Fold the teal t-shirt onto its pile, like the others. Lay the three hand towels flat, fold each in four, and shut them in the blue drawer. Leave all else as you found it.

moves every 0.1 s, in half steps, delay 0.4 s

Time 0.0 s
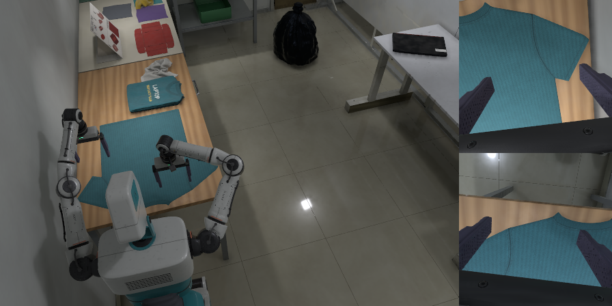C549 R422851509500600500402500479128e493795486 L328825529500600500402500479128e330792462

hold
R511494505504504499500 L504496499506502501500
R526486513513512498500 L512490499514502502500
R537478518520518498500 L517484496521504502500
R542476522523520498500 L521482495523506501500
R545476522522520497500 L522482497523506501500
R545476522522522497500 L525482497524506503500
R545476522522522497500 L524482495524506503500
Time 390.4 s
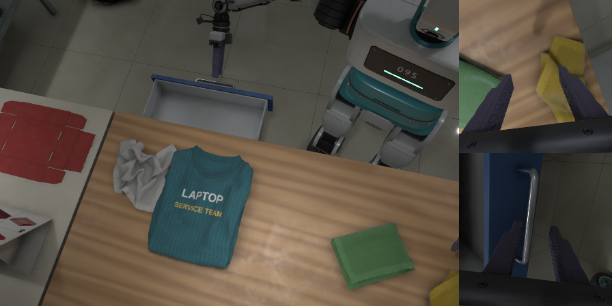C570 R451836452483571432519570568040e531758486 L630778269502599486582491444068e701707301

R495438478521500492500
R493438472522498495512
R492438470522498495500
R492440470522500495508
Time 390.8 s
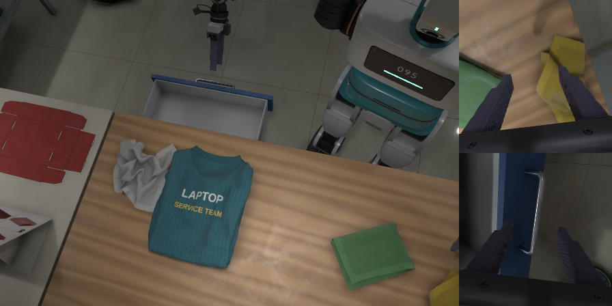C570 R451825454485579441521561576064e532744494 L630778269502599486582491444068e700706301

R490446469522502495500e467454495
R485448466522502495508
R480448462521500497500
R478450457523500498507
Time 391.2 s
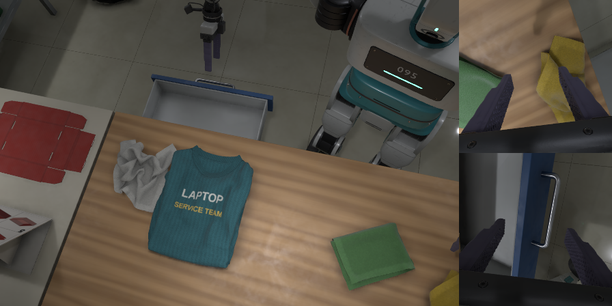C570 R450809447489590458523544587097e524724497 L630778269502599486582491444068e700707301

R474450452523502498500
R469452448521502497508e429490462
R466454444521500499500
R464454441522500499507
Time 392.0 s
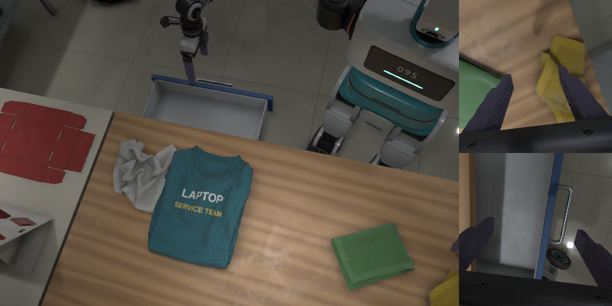C570 R440787428493599491526511596127e497713483 L630778269502599486582491444068e700707301

R499500502500500500500
R500500500
hold
R501504498499500502475
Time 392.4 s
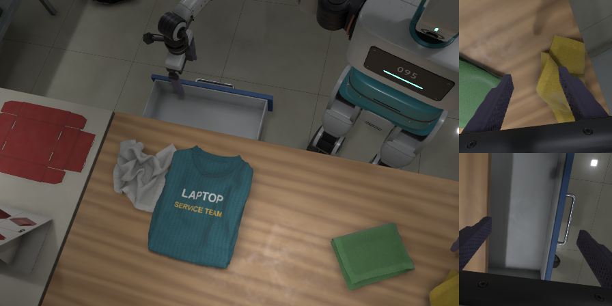C570 R434780418495600504526498596127e487713473 L630779269502599486582491444068e700707301

R509530500498500499500
R517556501499500497460
R519566502499498497460
R519566502497498496460
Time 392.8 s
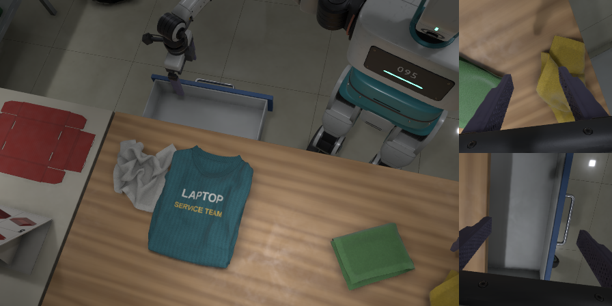C570 R434780418495600504526498596127e487713472 L630778269502599486582491444068e700707301

R519564502496500498464
R516560503496500498460
R514558504497500496475
R512556503499498497470
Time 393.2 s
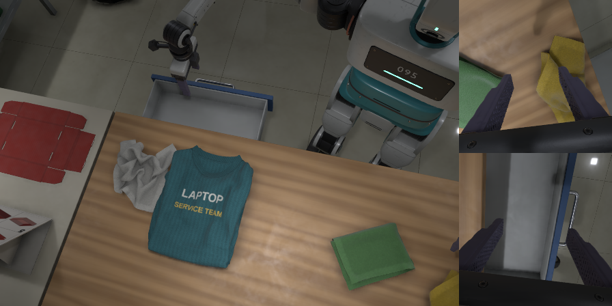C570 R437790418496600503526498597087e487713473 L630778269502599486582491444068e700707301

R511554505499498497500
R508552506
R506552507498500499500
R501548507
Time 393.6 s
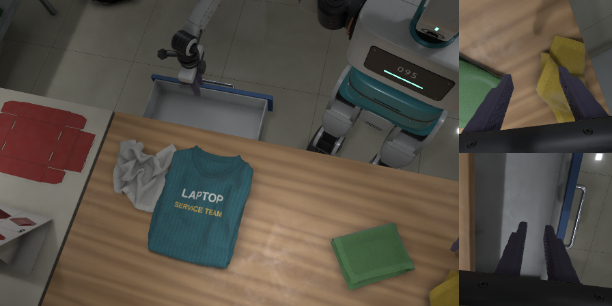C570 R441805419498600501526500597016e487713472 L630778269502599486582491444068e700707301

R501546507
R503546508
R503544508
R503542508
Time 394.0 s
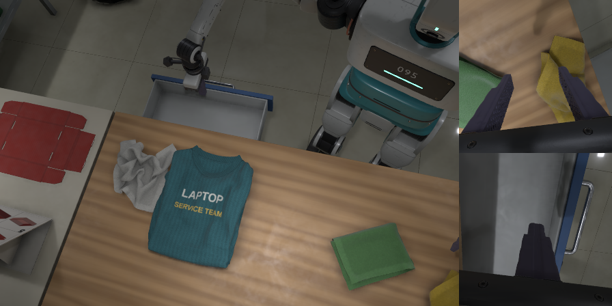C570 R442815420500600500525500597000e485713471 L630778269502599486582491444068e700707301

R501538507
R500534509
R502520505
R501508503
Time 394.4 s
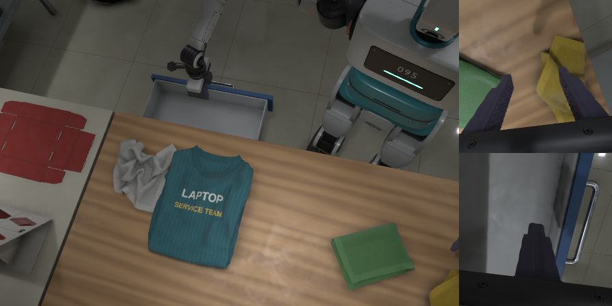C570 R443826422500600500525500597000e483715468 L630778269502599486582491444068e700707301

hold
hold
hold
hold
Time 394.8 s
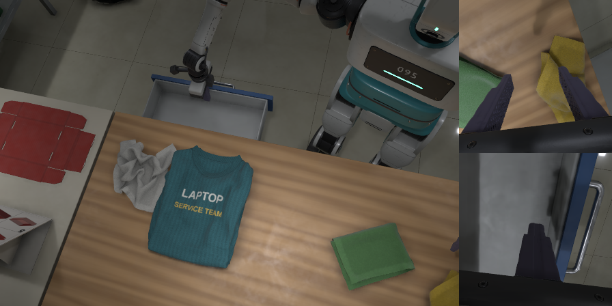C570 R443833423500600500525500597000e482716465 L630778269502599486582491444068e700707301

hold
R501498498
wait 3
R499500506
R501500512
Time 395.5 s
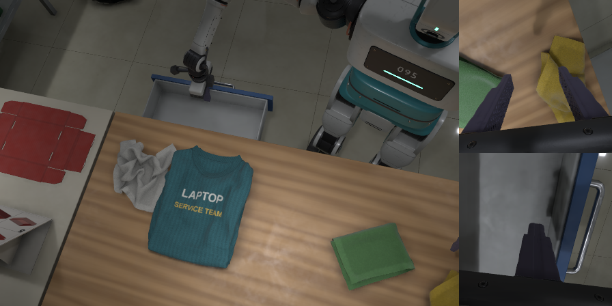C570 R443833423499600500525500597000e482716465 L630778269502599486582491444068e700707301

R504500515
R505500513
R505500513
R505500513
R504500515
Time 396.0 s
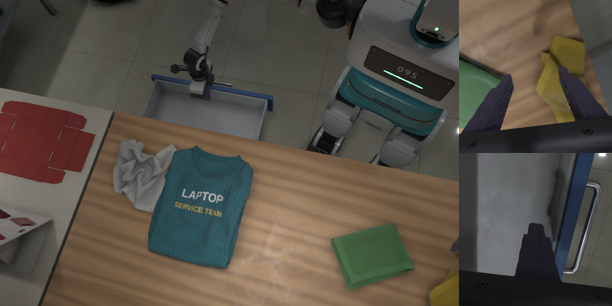C570 R443833424499600500525500597000e482716466 L630778269502599486582491444068e700707301

R503500512
R503500508
hold
hold
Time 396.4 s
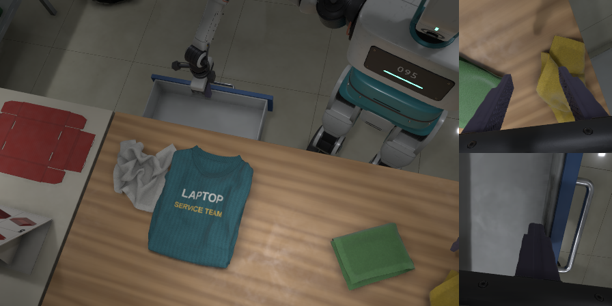C570 R444833427499600500525500597000e483715468 L630778269502599486582491444068e700707301

R503500512e504502506
R504500515e505502509
R505500518e504500506
R506500520e504496506
R505500522e502498505
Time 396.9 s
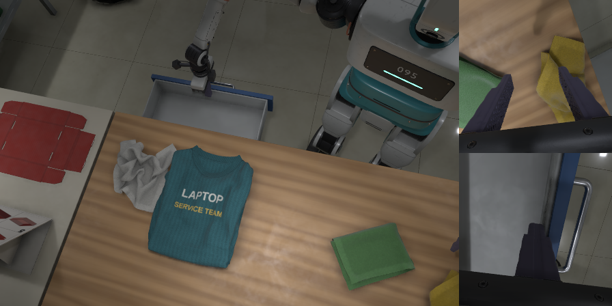C570 R444832428499600499525501597000e484715468 L630778269502599486582491444068e700707301

Re502498505
hold
hold
R500496504
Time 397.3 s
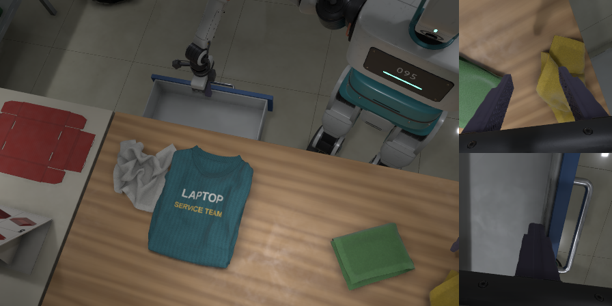C570 R444832428499600498525502597000e484715469 L630778269502599486582491444068e700707301

R497490488
R493482472
R491476463
R492468465
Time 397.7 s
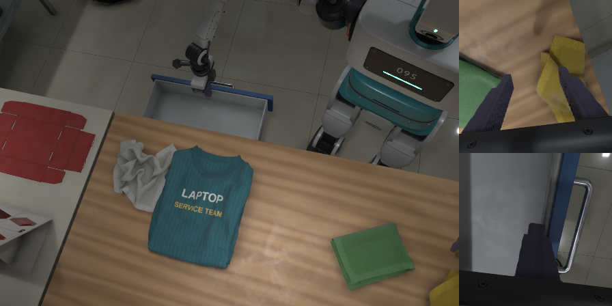C570 R444832428499600498525503597000e484715469 L630778269502599486582491444068e700707301

R495460473 L502500501
R499446479
R501436483 L500500500
R501432485
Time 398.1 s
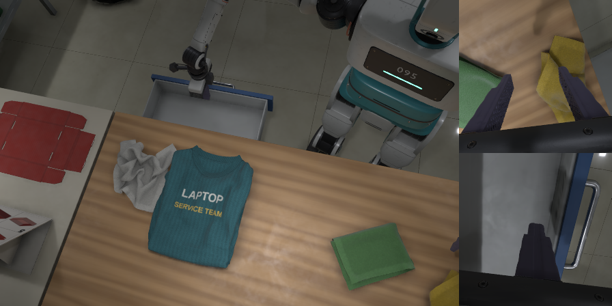C570 R443827421499600500525500597000e483716467 L630778269502599486582491444068e700707301

R501432483
R503436479
R503444475
R504452469501498498500
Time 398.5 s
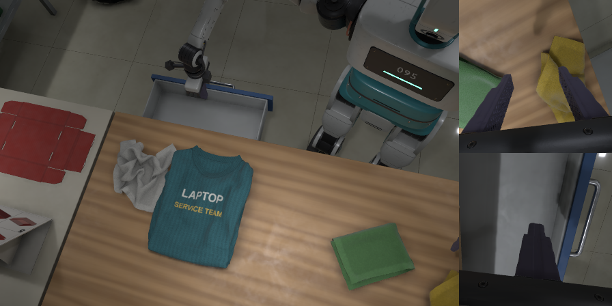C570 R442816417499600500525500597000e484714469 L630778269502599486582491444068e701707301

R508458460501494498500
R512462450501494498500
R516462441500494500500
R521462432500494500500
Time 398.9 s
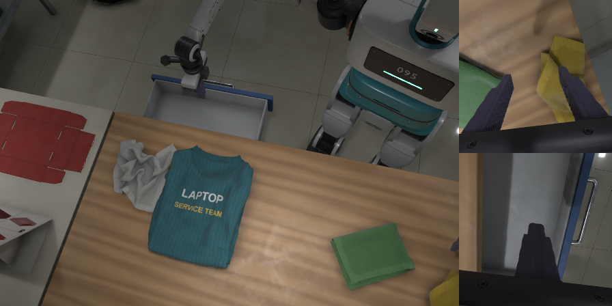C570 R443802413499600500525500597000e486713471 L630778269502599486582491444068e700707301

R525464428501494498500
R529468425503494499500e472502451
R532468422503492499500e473496445 Le499492502
R536470420500492500500e472498443
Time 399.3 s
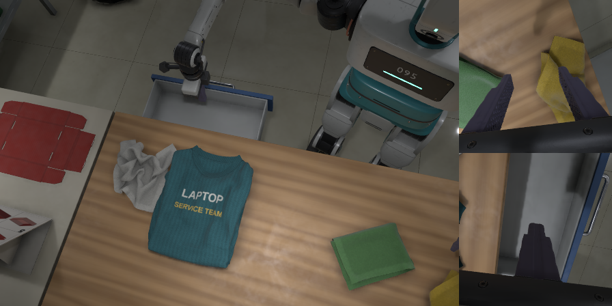C570 R446793401500600500520500598000e483714467 L630778269502599486582491444068e700707301

R537474420500494500500e473500439
R541480422501494498500e476498438
R539484426501494498500e480496435
R539488430500494500500
